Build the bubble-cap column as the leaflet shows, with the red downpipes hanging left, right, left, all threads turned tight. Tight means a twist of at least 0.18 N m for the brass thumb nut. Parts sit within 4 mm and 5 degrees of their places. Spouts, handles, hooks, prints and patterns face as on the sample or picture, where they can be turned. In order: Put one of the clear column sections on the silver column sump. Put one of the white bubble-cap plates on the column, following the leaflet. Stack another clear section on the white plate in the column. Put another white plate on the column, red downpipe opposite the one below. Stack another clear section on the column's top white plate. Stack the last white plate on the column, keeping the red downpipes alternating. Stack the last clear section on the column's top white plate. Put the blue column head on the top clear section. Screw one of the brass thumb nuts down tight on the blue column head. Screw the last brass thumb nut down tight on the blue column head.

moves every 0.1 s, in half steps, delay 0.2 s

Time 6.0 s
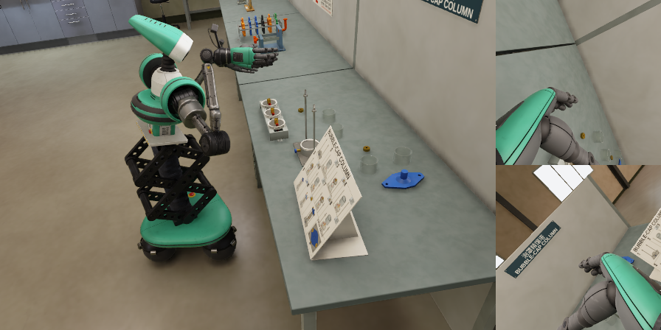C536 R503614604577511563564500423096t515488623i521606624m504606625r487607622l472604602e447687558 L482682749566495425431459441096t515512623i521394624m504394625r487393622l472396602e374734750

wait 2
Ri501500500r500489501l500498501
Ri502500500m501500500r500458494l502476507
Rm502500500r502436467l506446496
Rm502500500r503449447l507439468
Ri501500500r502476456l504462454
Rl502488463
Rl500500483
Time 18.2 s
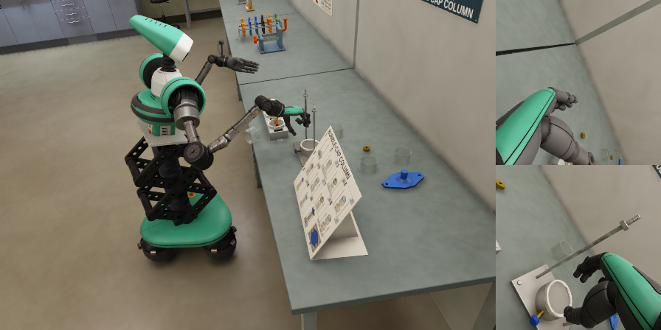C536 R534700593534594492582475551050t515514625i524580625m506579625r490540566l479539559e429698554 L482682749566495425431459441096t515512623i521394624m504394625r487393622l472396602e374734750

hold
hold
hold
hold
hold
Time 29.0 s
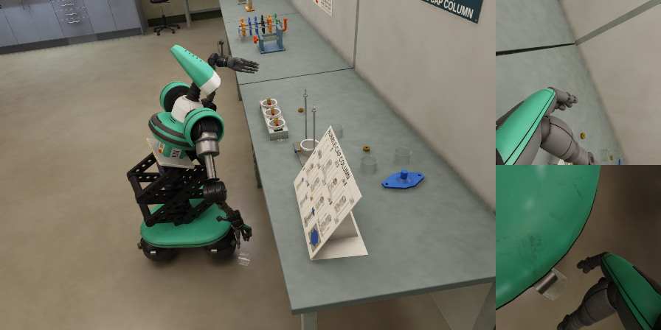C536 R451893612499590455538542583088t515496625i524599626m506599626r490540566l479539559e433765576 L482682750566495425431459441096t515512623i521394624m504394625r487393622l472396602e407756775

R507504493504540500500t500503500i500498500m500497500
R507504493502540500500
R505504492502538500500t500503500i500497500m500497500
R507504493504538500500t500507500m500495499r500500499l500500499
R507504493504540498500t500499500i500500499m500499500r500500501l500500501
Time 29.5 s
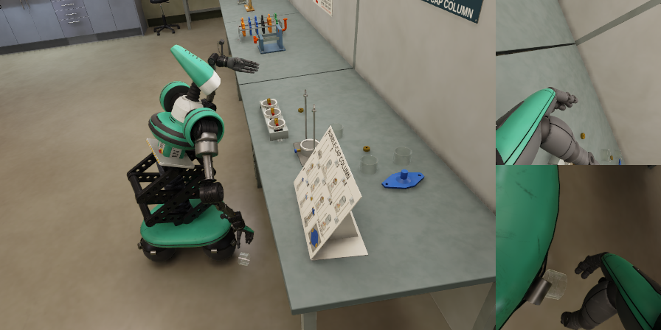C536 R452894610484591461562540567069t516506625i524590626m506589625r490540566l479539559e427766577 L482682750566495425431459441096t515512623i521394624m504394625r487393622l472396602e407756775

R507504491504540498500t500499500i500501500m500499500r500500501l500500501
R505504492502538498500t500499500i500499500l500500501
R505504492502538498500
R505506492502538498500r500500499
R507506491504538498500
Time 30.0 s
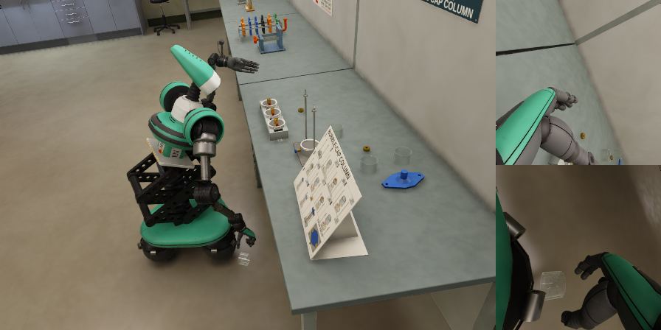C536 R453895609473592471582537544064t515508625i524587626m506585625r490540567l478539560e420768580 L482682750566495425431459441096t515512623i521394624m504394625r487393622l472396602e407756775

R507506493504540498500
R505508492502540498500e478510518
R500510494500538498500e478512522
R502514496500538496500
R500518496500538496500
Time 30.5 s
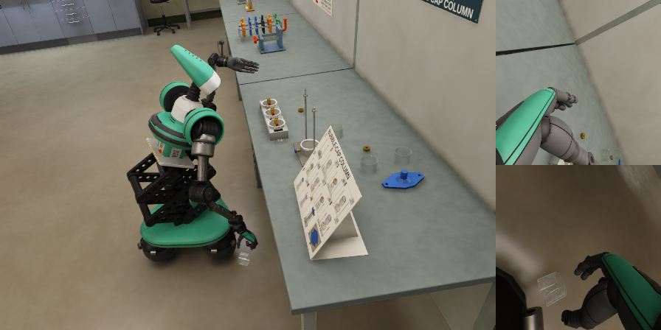C536 R453897607467593484592535514062t516508625i524586626m506585625r490540566l478539560e415770584 L482682750566495425431459441096t515512623i521394624m504394625r487393622l472396602e407756775

R498520496500540496500
R498524498500540496500
R496528500500538496500
R496528502500534498500
R494524502498530498500e501516536
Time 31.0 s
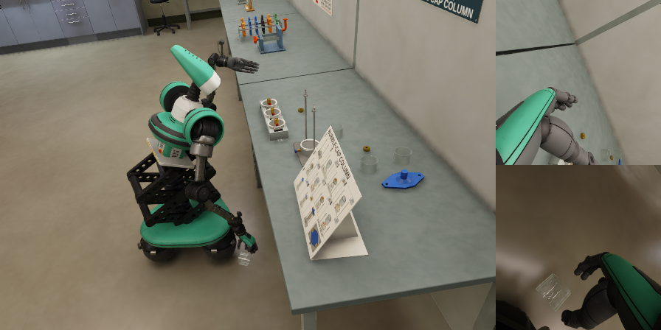C536 R453902607467594496593532482062t516508625i524586626m506585625r490540566l478539560e409776595 L482682750566495425431459441096t515512623i521394624m504394625r487393622l472396602e407756775

R500514502498518498500
hold
hold
R500500498500500500500
hold
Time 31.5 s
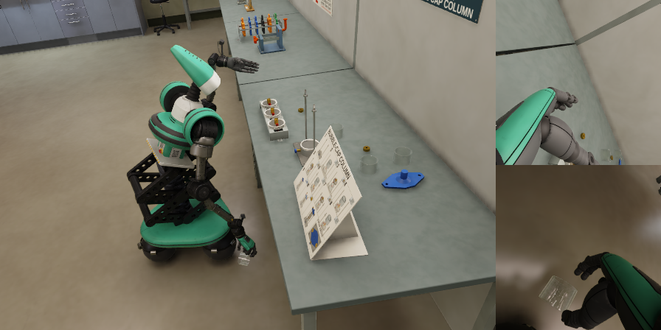C536 R452907607468595502589531466062t516508625i524585626m506585625r490540566l478539560e410778600 L482682750566495425431459441096t515512623i521394624m504394625r487393622l472396602e407756775

hold
R494508504
R490520505
R486528505
R486530505498500500500
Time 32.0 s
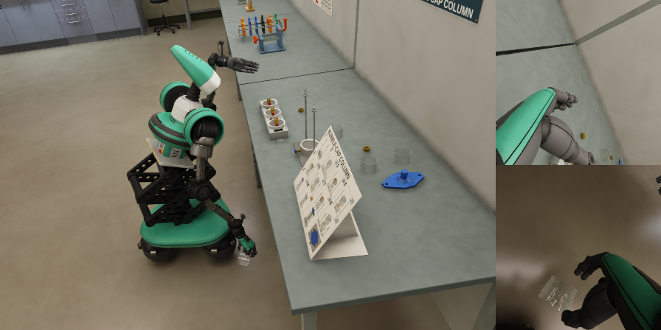C536 R452908608468595502589531466062t516508625i524585626m506585625r490540566l478539560e411779602 L482682750566495425431459441096t515512623i521394624m504394625r487393622l472396602e407756775

R488530503
R490528505
R494526502
R496524502
R502522498498500498500
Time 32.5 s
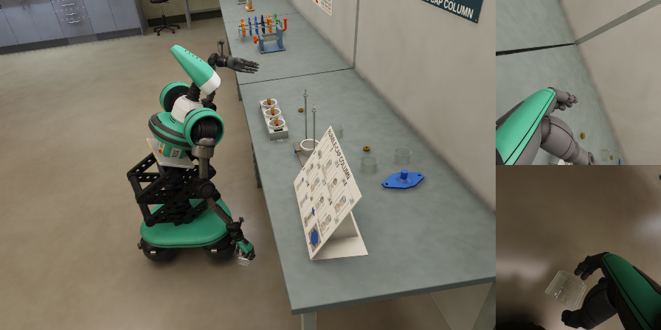C536 R448915609467595501589531466062t516508625i524585626m506585625r490540566l478539560e416783611 L482682750566495425431459441096t515512623i521394624m504394625r487393622l472396602e407756775

R500518500
R500510502500500500500
hold
hold
hold
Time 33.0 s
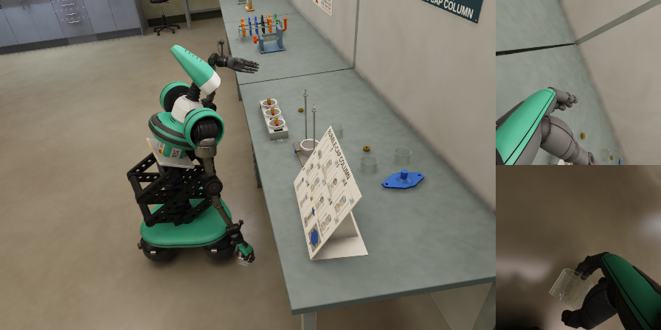C536 R448920609468595501589531466062t516508625i524585626m506585625r490540566l478539560e423784617 L482682750566495425431459441096t515512623i521394624m504394625r487393622l472396602e407756775

R500500500
hold
Rt499504500i500495500m500494500
R498500500t499509500i500489500m500489500
R496500500t500510500i500488500m500488500
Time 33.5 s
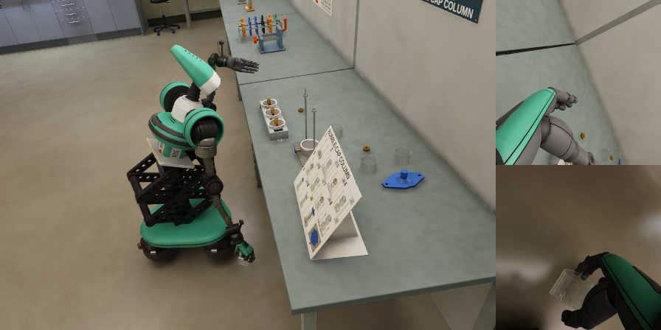C536 R448920609468595501589531466060t515509625i524585626m506584625r490540566l478539560e424784617 L482682750566495425431459441096t515512623i521394624m504394625r487393622l472396602e407756775

Rt500510500i500488500m500488500
R496498502t500510500i500487500m500488500
Rt500511500i500488500m500489500
R496500502t500512500i500494500m500494500
Rt501503499i499498499m500499499
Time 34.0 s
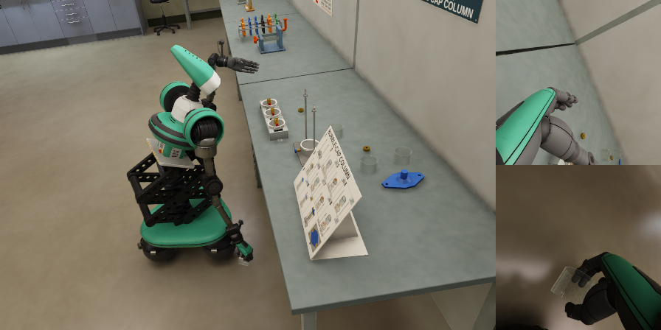C536 R447920609468595501589531466028t515523625i524566626m506565626r490540566l478539560e423784617 L482682750566495425431459441096t515512623i521394624m504394625r487393622l472396602e407756775

Rt502509497i499495498m500499498r500500498l501500498
Rt503515495i498491497m500496497r500500497l501500497
Rt502517495i499491497m500495497r500500497
Ri499491498m500495499r500500497l501500497
Rr500500497
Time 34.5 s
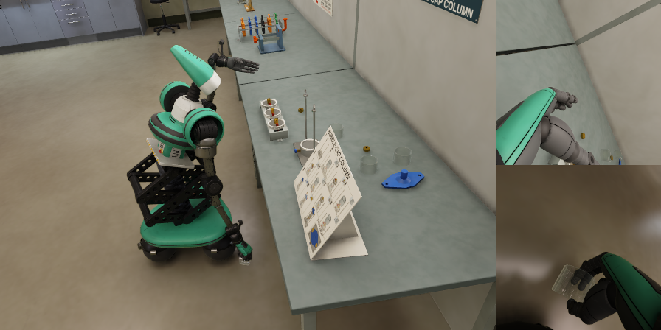C536 R447920609468595501589531466018t515528623i523563624m506560623r490540563l479539558e423784617 L482682750566495425431459441096t515512623i521394624m504394625r487393622l472396602e407756775

Ri499494499r500500497l501500497
Rm500498500r500500497
R500498500l500500498
R504490500r500501497l500500498
R506476496
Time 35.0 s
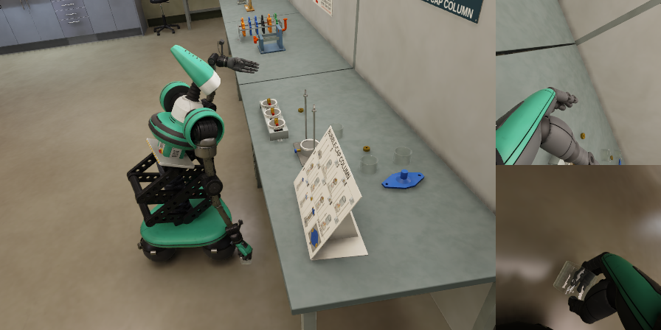C536 R447920609468595501589531466012t515531623i523560624m506556623r490540559l479539554e423784617 L482682750566495425431459441096t515512623i521394624m504394625r487393622l472396602e407756775

R511466493
R513462493500500502500m500500499r499501499l500501499
R519456493502500504500
R521450492504500504500
R521444492504500504500r500502499l500501499
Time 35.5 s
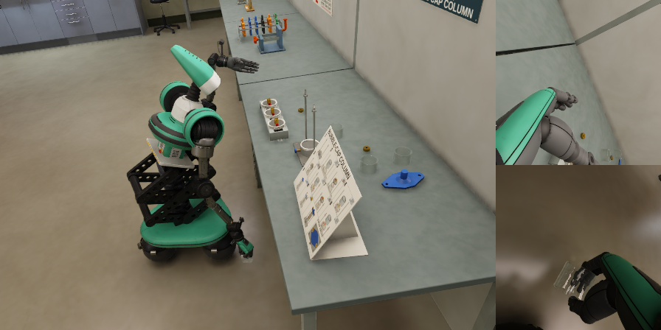C536 R450912608467594501589531466012t514531623i523560624m506556622r490541557l479540552e412781608 L482682750566495425431459441096t515512623i521394624m504394625r487393622l472396602e407756775

R521440494504500506500
R519438493504500506500
R512438495504500506500
R508448497502500504500
R506460498
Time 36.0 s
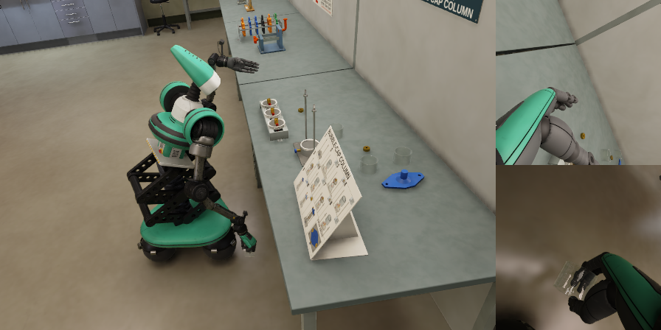C536 R455897606463593503587536467012t514531623i523560624m506556622r490543556l478541551e407774593 L482682750566495425431459441096t515512623i521394624m504394625r487393622l472396602e407756775

R502480498500500502500
R500492498
hold
hold
R502498500 L500500500
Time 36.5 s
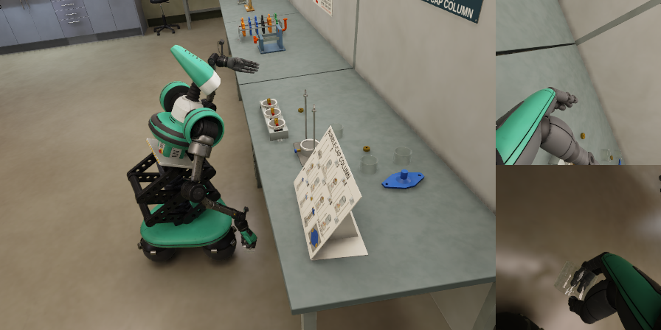C536 R456892606461592503586538467012t514531623i523560624m506556622r490543556l478541551e405771589 L482682750566495425431459441096t515512623i521394624m504394625r487393622l472396602e407756775

R502492500e491498509 L500502500
R504486500502500498500e487492515 Le485498489
R502480502e487484517 Le477494484
R502474502e491480515 L498502500e470492480
R502470502e491474515 Le464490475
R502464500e493468516 Le460486471
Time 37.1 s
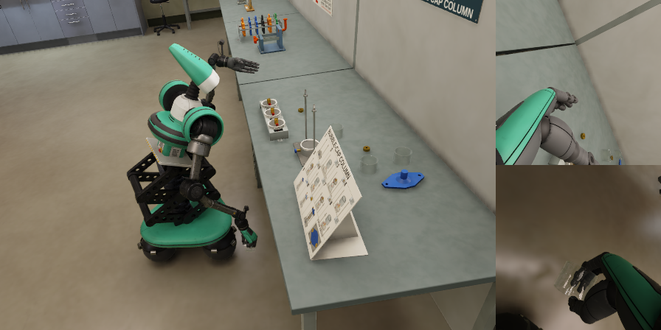C536 R456889606462592504587537467012t514531623i523560624m506556622r490543556l478541551e403769592 L482682750566495425431459441096t515512623i521394624m504394625r487393622l472396602e403755773

R502460500e493464516 Le456482467
R502458500e493460516 L500502498e452478465
R500456500e495458516 Le450474465
R500454500e495456514 L500502500e450472465
R498454500e493454512 Le452470465
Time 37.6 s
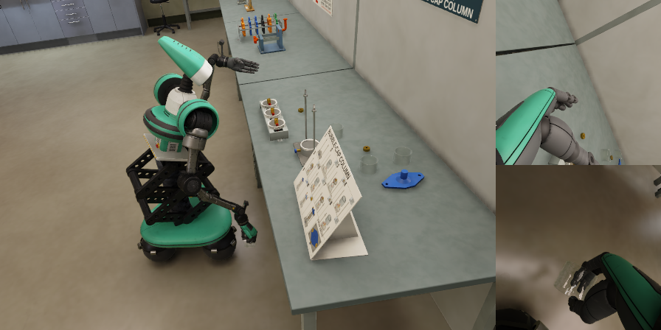C536 R457879607462592504587537467012t514531623i523560624m506556622r490543556l478541551e401760596 L482683749566495425430459441096t515512623i521394624m504394625r487393622l472396602e392751765

R498454500e495456512 Le456468465
R498456498e495456512 Le458466466
R498458498e497456512 L498500500e460464468
R498460498e499456512 Le461462470
R498462498e501458512 L498498498e463462472
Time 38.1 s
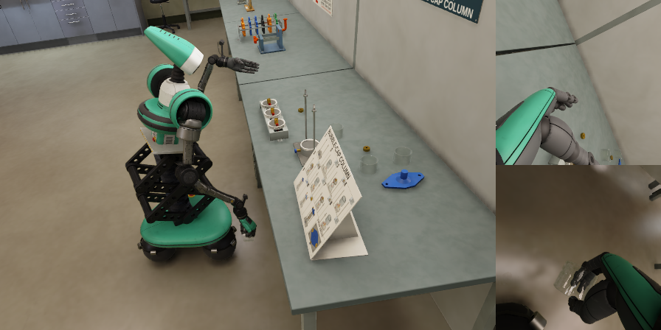C536 R457868606462592504587537467012t514531623i523560624m506556622r490543556l478541551e400748599 L482683750566495425431459441096t515512623i521394624m504394625r487393622l472396602e381742756

R498468500e501464512 Le471466477
R498474500e499472512 Le479474483
R498478500498500500500e498480510 L500500500e485480487
R498482498e498484508 Le490484492
Rt501510498m500500501l500501500e498490508
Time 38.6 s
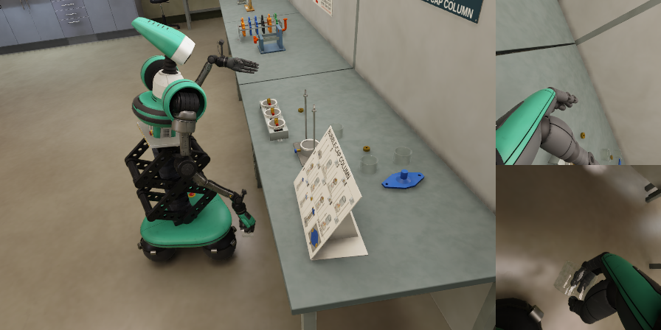C536 R456860606461592504587538467012t514531623i523560624m506556622r490543556l478541551e400740602 L482683749566495425431459441096t515512623i521394624m504394625r487393622l472396602e374735750

hold
hold
hold
Rt502513497i499493499m500497499
hold
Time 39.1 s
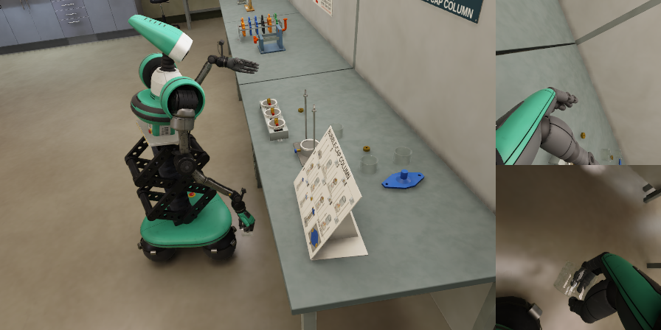C536 R456858606461592503587537467013t514530623i523560624m506556623r490543556l478542551e400739603 L482683749566495425431459441096t515512623i521394624m504394625r487393622l472396602e373734750

hold
R497494488502498504500
R489488472506498510500
R482472449509496518500i500495499
R479454433515492523500t503512497m500501501e500468412
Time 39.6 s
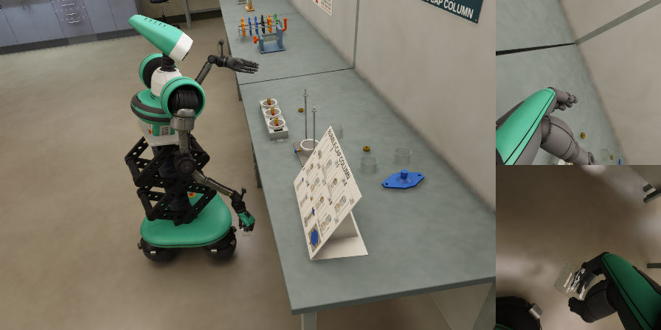C536 R455858604460591504586539467011t513530624i523559624m506554622r490543556l478542551e400738600 L482683750566495425431459441096t515512623i521394624m504394625r487393622l472396602e373734750

R479430429521490523500
R481410437523488523500t503511497i499495499 L500498500
R488396451523486519500t503510497i499496499m500501500
R494388462523486515500t503509498
R497384472524488511500
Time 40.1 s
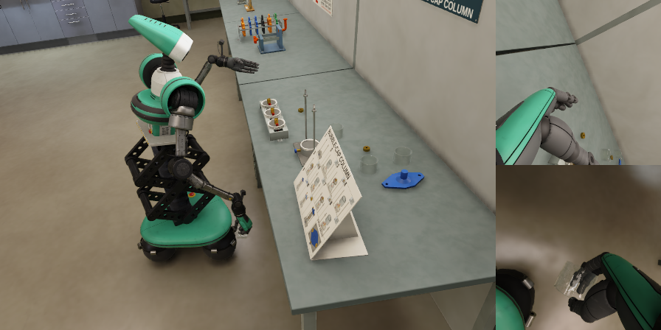C536 R450842590443582512579558480012t513530624i524559625m506555623r490543556l478542551e398727578 L482682749566495425431459441096t515512623i521394624m504394625r487393622l472396602e374734750

R501382480522488509500t503510498
R503380488520488507500t503512497i499495499
R504380492520488505500
R504380494520490505500
R506382496520490503500t502511497
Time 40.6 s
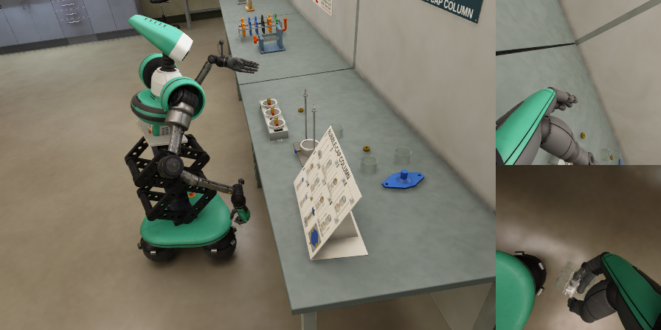C536 R449813585436574519576565500013t514529624i524559625m506555623r490543556l478542551e393711563 L482682749566495425431459441096t515512623i521394624m504394625r487393622l472396602e374734750

R506380498518490501500
R504380500516490499500
R504380500516490495500
R504380500516490493500e464476502
R502380498516490491500e455504522
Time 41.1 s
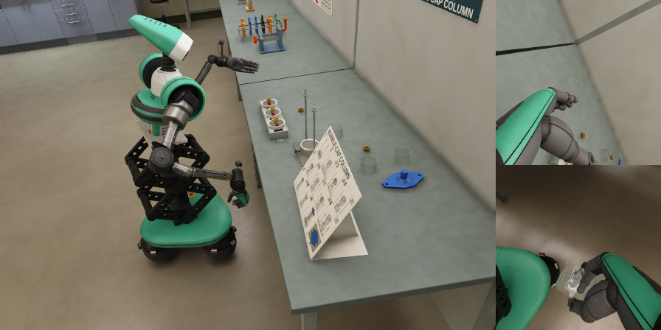C536 R451784585434571524575564516013t514530624i524559625m506555623r490543556l478542551e387699558 L482682749566495425431459441096t515512623i521394624m504394625r487393622l472396602e374734750

R500380498516490489500e457514528
R500380498515490485500e467504521
R502380500513490483500
R504380502513488479500
R508380502511486474500
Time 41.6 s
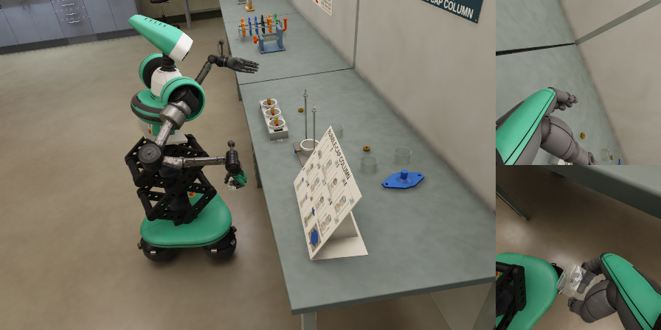C536 R451754585440575528580552531013t514530624i524559625m506555623r490543556l478542551e377699562 L482682750566495425431459441096t515512623i521394624m504394625r487393622l472396602e374734750

R518384507509484470500
R528388511505482468500
R541396518501478468500
R555408524497476470500
R569424531493474470500
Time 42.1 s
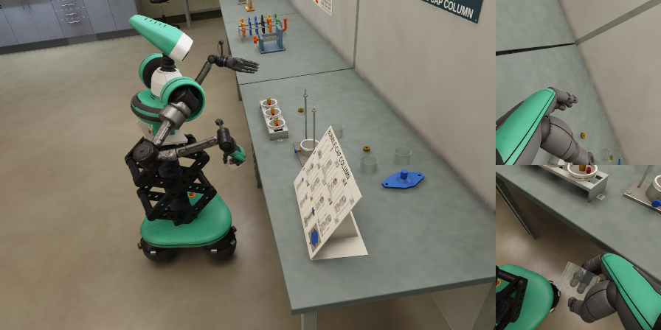C536 R456726587456586526584529545013t514530624i524559625m506555623r490543556l478542551e379700562 L482682750566495425431459441096t515512623i521394624m504394625r487393622l472396602e374734750

R579436537491474470500
R586448542491476470500e590478462
R590456546491478468500
R592466548491480466500
R596470550492484464500
